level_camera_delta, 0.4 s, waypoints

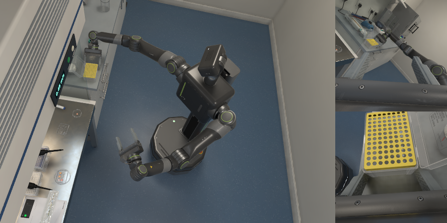R -272 1563 1165, -2 69 -72, -100 0 3, 86. L -6 1263 532, -38 6 92, 74 -57 35, 80. Camera 2479, 15 87 47, 99 -17 0

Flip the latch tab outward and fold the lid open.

R500484518500500500501 L500500500
